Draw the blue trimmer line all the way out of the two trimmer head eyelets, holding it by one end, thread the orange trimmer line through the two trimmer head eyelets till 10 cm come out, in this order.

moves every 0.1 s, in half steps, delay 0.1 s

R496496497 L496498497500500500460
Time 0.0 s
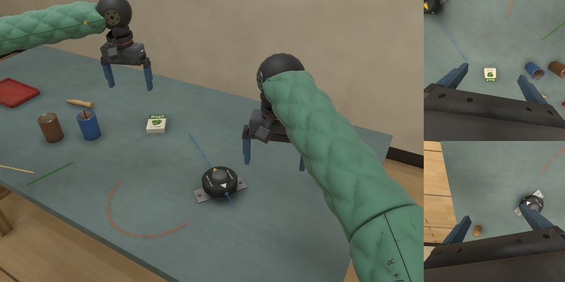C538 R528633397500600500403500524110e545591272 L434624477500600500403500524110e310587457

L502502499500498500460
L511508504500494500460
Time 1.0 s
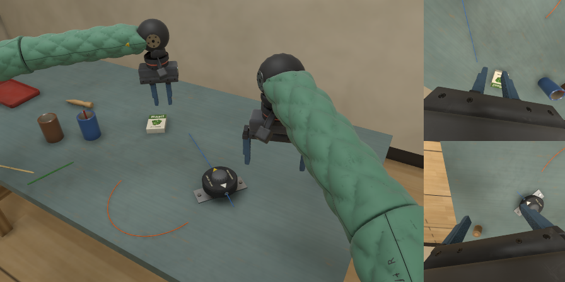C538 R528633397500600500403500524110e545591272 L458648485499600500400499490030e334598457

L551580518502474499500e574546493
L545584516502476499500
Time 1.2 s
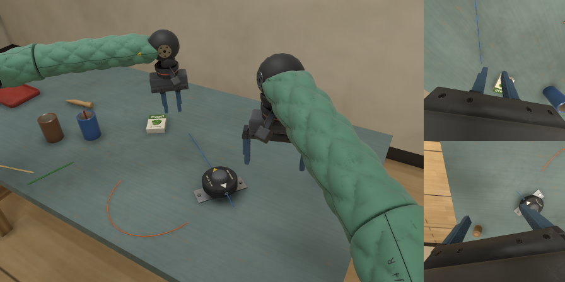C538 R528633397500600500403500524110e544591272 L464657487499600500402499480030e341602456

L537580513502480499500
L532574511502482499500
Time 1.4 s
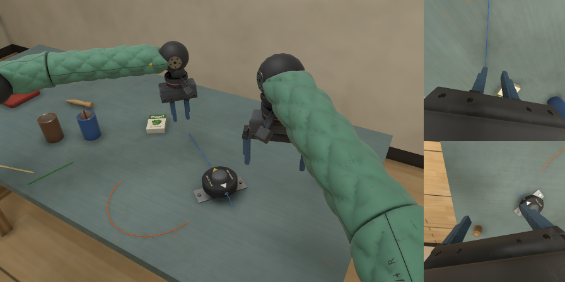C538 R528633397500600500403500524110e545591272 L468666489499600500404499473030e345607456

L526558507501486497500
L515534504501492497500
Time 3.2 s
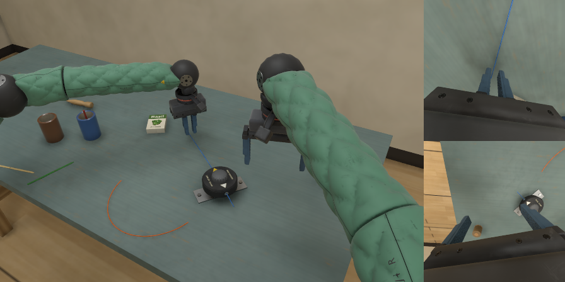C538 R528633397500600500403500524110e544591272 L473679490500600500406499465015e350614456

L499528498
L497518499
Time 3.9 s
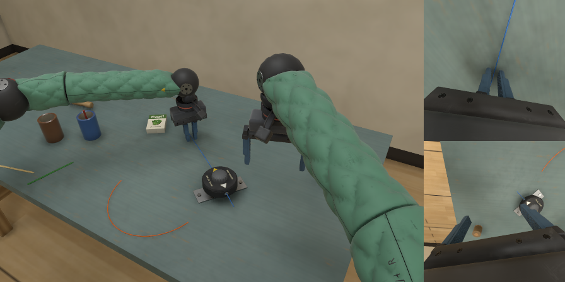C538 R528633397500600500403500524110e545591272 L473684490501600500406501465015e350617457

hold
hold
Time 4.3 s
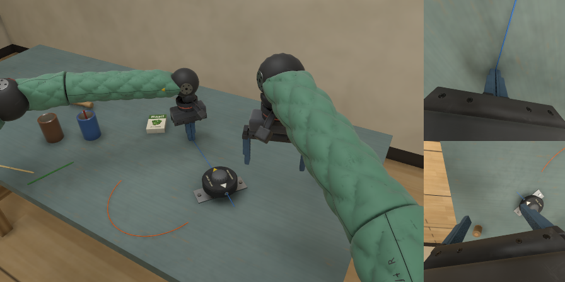C538 R528633397500600500403500524110e545591272 L473684490500600500406500465000e350617457

hold
R488500497500490500460 L495492509503500501500
R476506496500480500460 L490486520505500502500
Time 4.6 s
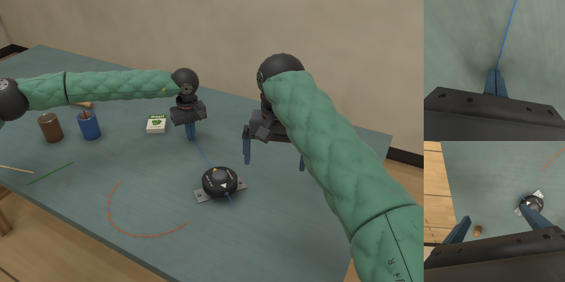C538 R527633397500600500402500522110e545591272 L472684491500600501406500465000e350617456

R467510496500472500460 L482476540508500503500
R462512494500466500460 L475472554509500505500
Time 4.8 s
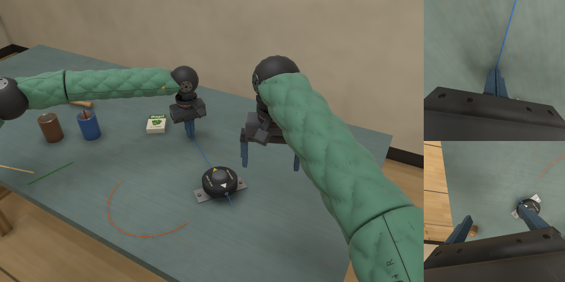C538 R525634397500600500401500514091e545592273 L472682493499600502406500465000e350616456

R460514495500464500460 L472478565511500504500
R458516496500464500474 L470486570511500504500
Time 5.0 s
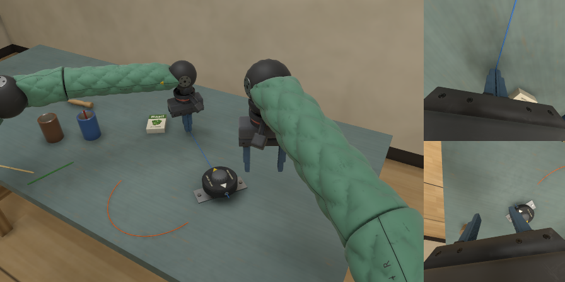C538 R519637396500600500400500498042e546594274 L468679502498600507406500465000e349614456

R459514498502464499500 L469494573511500504500
R458514496500462500500 L469496573511500504500
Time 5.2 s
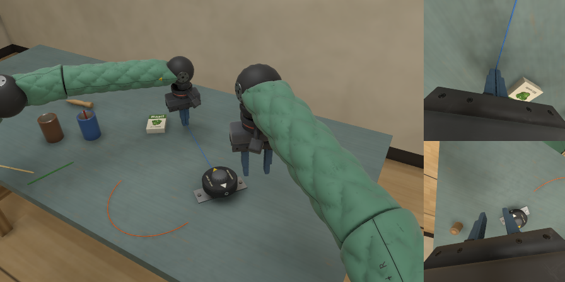C538 R515639396500600500401500484036e546595274 L465679510496599511406500465000e350614456

R460514495500464500500 L472498569511500504500
R458514496500462500500 L471498572513500505500
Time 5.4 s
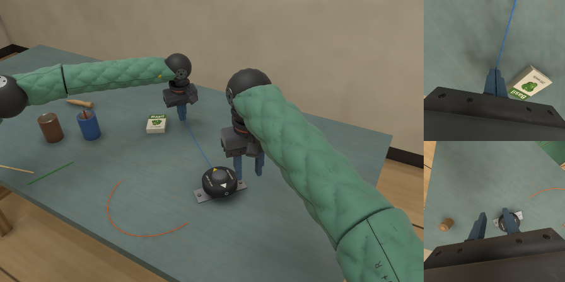C538 R511640396500600500404500470036e547595275 L462679518495599514406500465000e350614456

R460514495501464502500 L474502570511500504500
R460512495501464502500 L477502571508500503500
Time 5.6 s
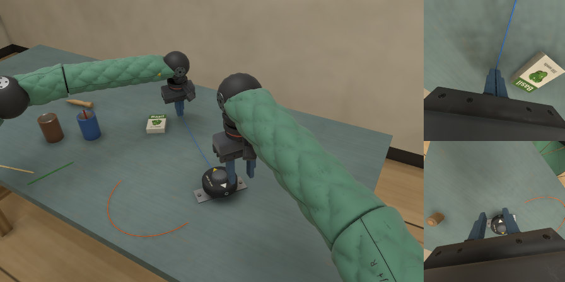C538 R507642396500600500410500457036e547596277 L460679526493598518406500465000e352615456

R460514495500464500500 L481506571508500503500
R458514496500464500500 L483508570507500501500
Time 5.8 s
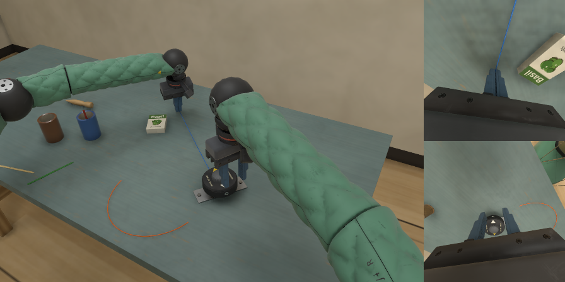C538 R504644396500600500414500448036e547596277 L458680532492598520406500465000e353616455

R458514496500462500500 L485510570505500502500
R458514496500462500500 L485508565505500502500
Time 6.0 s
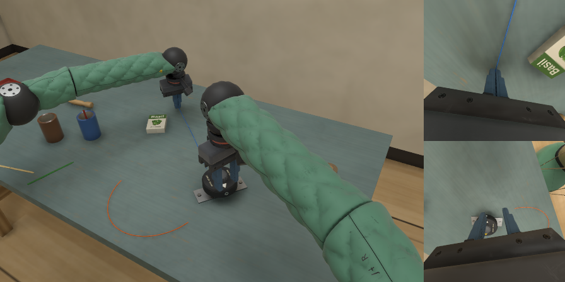C538 R498646396500600500425500434036e547594279 L457682543492597522406500465000e360621453

R460514495500464500500 L489504546505500502500
R460516495501464502500 L488502526
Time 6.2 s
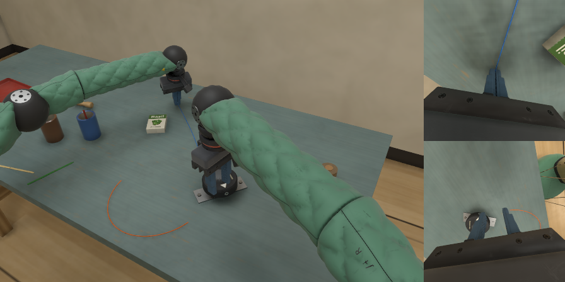C538 R495648396500600500432500426036e547593280 L456683548491597523406499465000e364623451

R460516495501464502500 L491498509
R460518495500464500500
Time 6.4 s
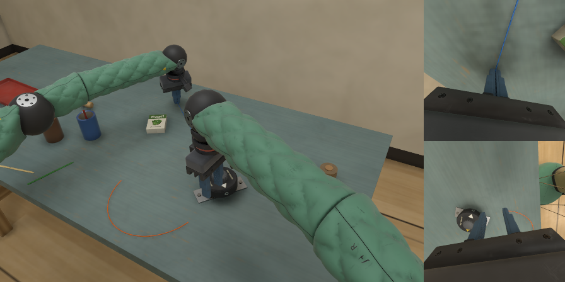C538 R490651395500600500446500416036e547592283 L455683551491597523406500465000e368625449

R463518498500464500500
R462522496500462500500
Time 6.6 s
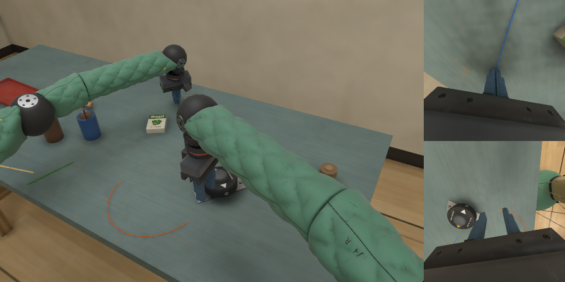C538 R487652395500600500455500411036e547591284 L455683551491597524406500465000e368625449

R465524497501464502500
R465526497501464502500
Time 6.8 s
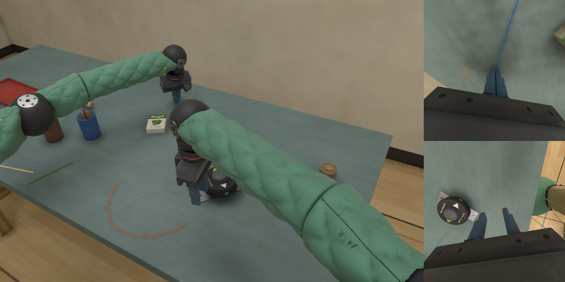C538 R482656395500600500471500404036e546589287 L455683551491597524406500465000e368625449

R467528496500464500500
R465528497502464499500
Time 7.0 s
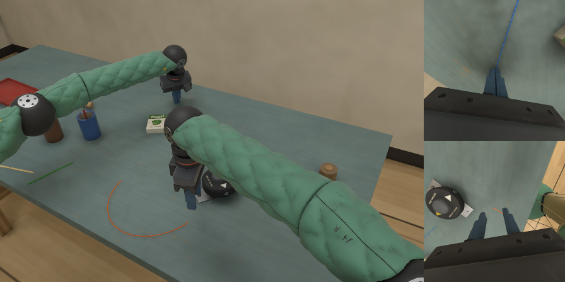C538 R479659395500600500484500401036e546588289 L456683551491597524406500465000e368625449

R464528495502462499500
R467528496500462500500
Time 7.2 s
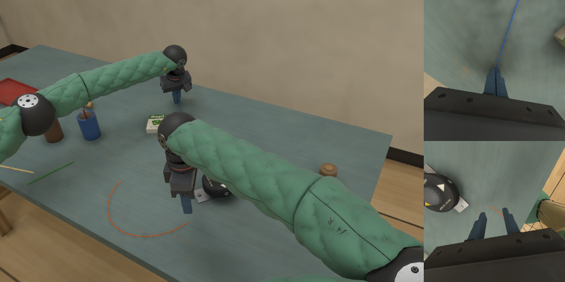C538 R476663395500600500499500400036e546587292 L455683551491597524406500465000e368625449

R467528496501464502500
R467528496501464502500e500500536
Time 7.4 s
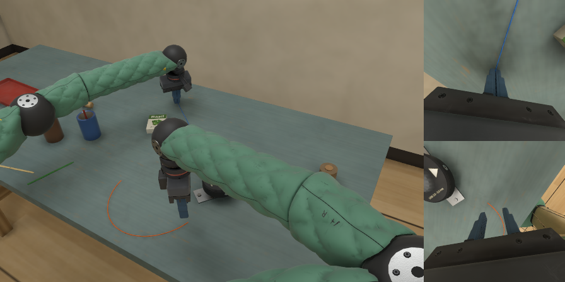C538 R472666394500600500513500401036e546586295 L455683551491597524406500465000e368625449

R467528496500464500500e500498540
R467528496500464500500
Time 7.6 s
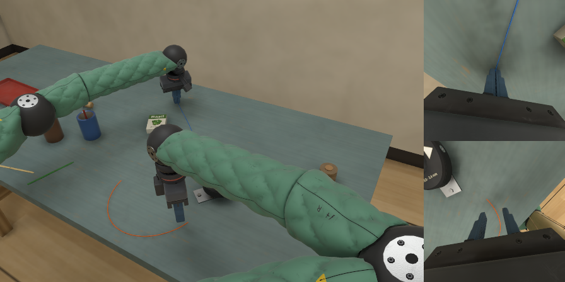C538 R469670394500600500526500403036e546585299 L456683551491597524406500465000e368625449

R470522499500470500500
R479516497500478500500
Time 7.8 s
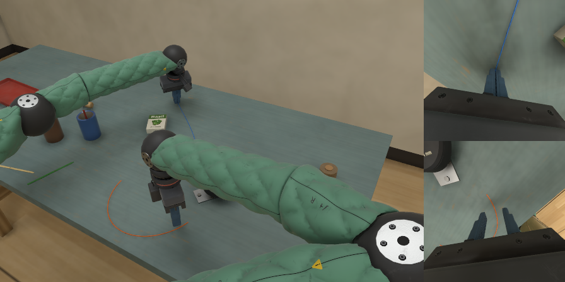C538 R466673394500600500538500407036e545584302 L455683551491597524406500465000e368625449

R486508498501488502500
hold
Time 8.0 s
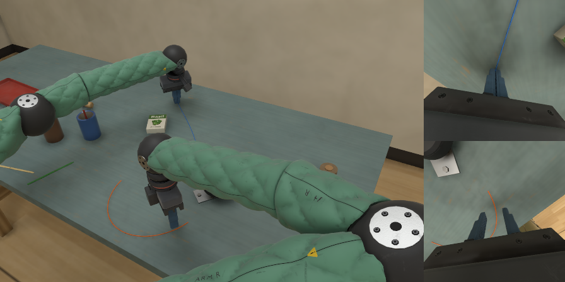C538 R464674394500600500542500409036e545583304 L455683551491597524406500465000e368625449

hold
hold
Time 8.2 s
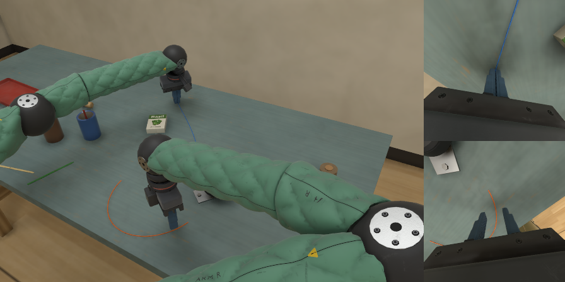C538 R464674394499600500543500409036e545584304 L456683550491597524406500465000e368625449

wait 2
R496494497
hold
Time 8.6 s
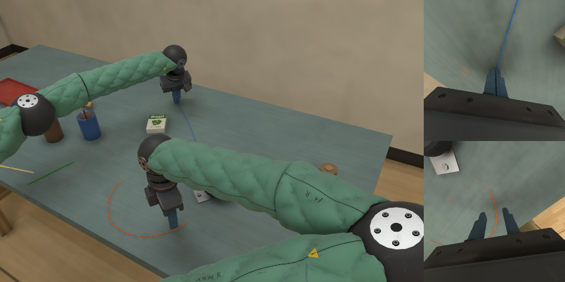C538 R464674394499600500542500409036e545584304 L455683551491597524406500465000e368625449

R496494497
hold
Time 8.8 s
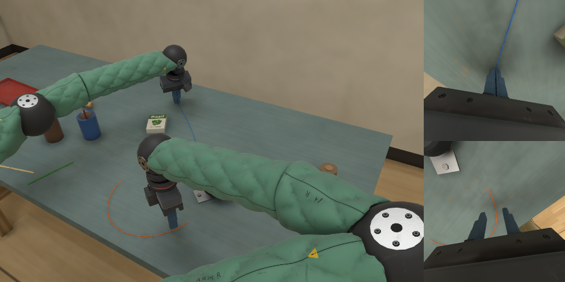C538 R464674394499600500542500409036e545584304 L455683551491597524406500465000e368625449

hold
R497508499499498498479 L495496494500500500530
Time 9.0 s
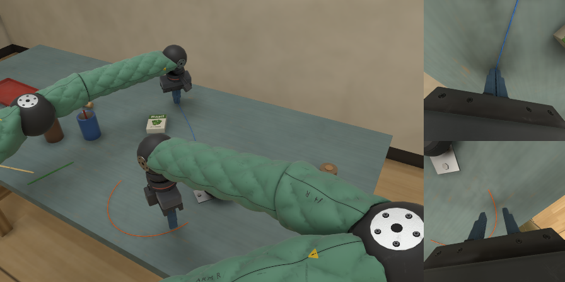C538 R464673394499600500542500409036e545583303 L455683551491597524406500465000e368625449

R498520496
R500532496
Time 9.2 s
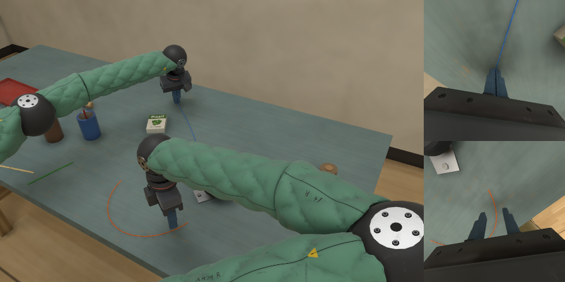C538 R464675394500600499543500410019e545583305 L456683551491597524406499465002e369626449

R501538497502500499500
R499532498
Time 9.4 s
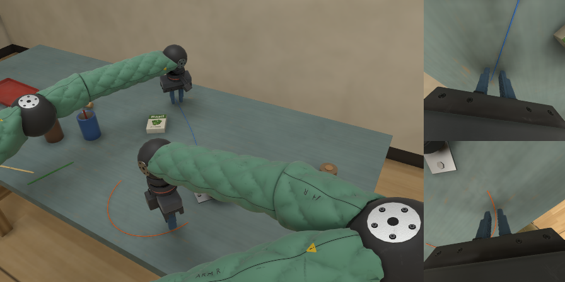C538 R464679394500600500543500410015e545584306 L456683551491597524406499465030e369626449

R497520499
R497512499
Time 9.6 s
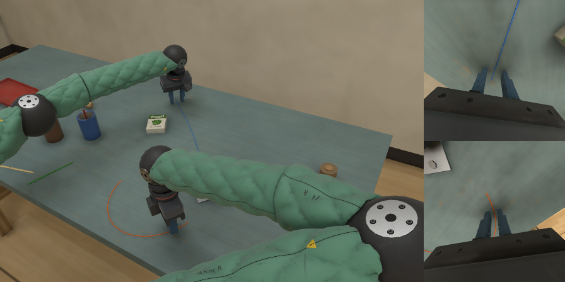C538 R465682394500600500543500410015e545585307 L456683551490597524406499465030e369626449

R499510498
hold
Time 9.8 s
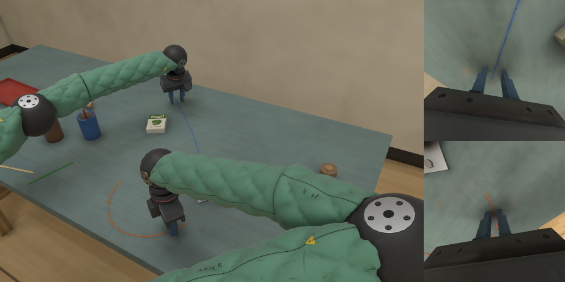C538 R464684394500600500543500410015e546585308 L456683551491597524406499465030e369625449

hold
L495500494
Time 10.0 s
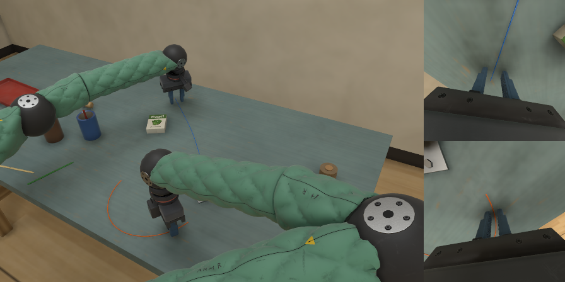C538 R464684394500600500543500410015e546585308 L455683550491597524406500465030e369626449

hold
hold
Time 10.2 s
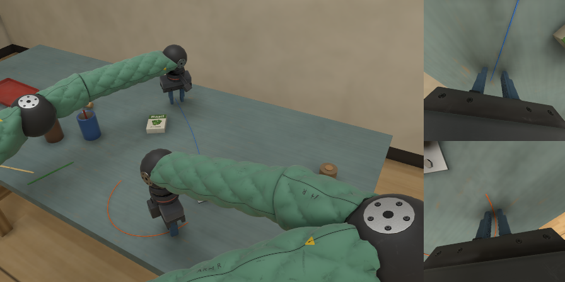C538 R464684394500600500543500410015e546585308 L456683550491597524406499465030e369626449

R499502498
R499498498
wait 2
R497498499500500500485
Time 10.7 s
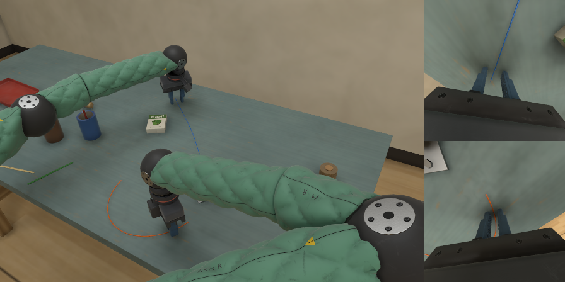C538 R465684394500600500543500410015e546585308 L456683551490597524406499465030e369626449

hold
hold
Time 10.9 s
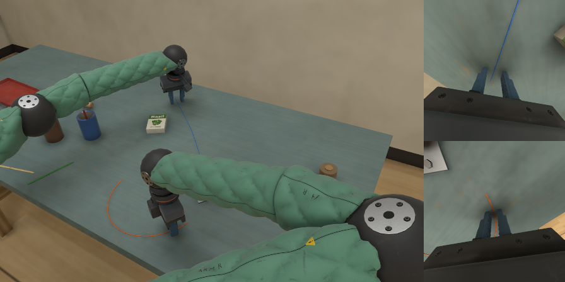C538 R465684394500600500543500410010e546585308 L456683551490597524406499465030e369626449

hold
hold
